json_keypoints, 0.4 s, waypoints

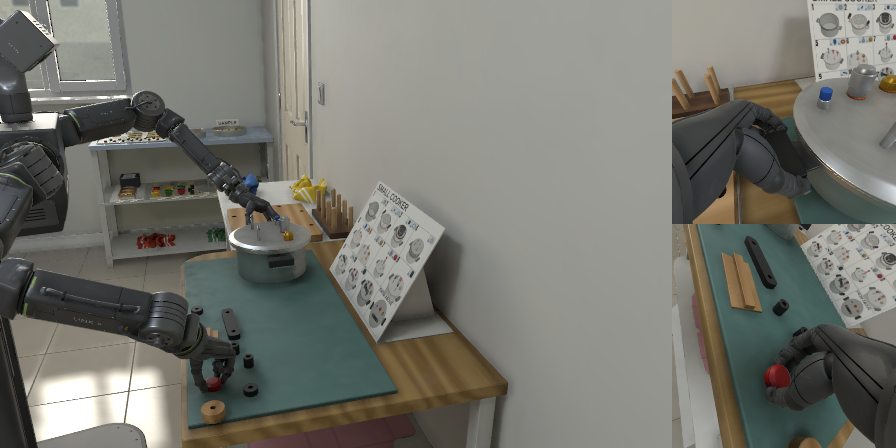R 333 -523 22, 0 0 -100, 86 51 0, 24, tips 13 20 104, 20 56 105, 5 57 105, -8 34 51, -18 33 46. L 615 58 92, -10 -63 -77, -99 16 0, 60, tips 13 -3 104, 18 -76 105, 4 -76 105, -11 -76 102, -23 -77 91. Base. Camera 184 -1386 624, 40 86 -33, 91 -42 0
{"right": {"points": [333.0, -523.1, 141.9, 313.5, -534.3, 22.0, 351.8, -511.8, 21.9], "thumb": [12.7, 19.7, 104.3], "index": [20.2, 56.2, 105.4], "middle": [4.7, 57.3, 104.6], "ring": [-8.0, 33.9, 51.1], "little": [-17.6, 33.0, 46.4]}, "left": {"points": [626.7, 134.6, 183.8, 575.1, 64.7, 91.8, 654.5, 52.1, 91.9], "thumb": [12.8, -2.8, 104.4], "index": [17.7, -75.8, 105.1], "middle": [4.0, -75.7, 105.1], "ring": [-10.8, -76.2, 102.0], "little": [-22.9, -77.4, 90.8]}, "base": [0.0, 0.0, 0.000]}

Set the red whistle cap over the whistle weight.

{"right": {"points": [337.0, -518.0, 161.0, 323.5, -525.1, 41.0, 349.5, -509.8, 41.0], "thumb": [13.8, 32.1, 101.0], "index": [19.1, 48.8, 103.5], "middle": [4.6, 51.7, 103.0], "ring": [-8.4, 34.3, 48.0], "little": [-17.7, 33.5, 43.8]}, "left": {"points": [626.6, 135.5, 183.6, 582.3, 64.3, 91.7, 647.5, 54.1, 91.8], "thumb": [12.6, -9.1, 104.9], "index": [17.4, -73.5, 105.7], "middle": [3.3, -74.6, 105.0], "ring": [-10.0, -76.6, 101.9], "little": [-23.6, -77.1, 90.6]}, "base": [0.0, 0.1, 0.001]}
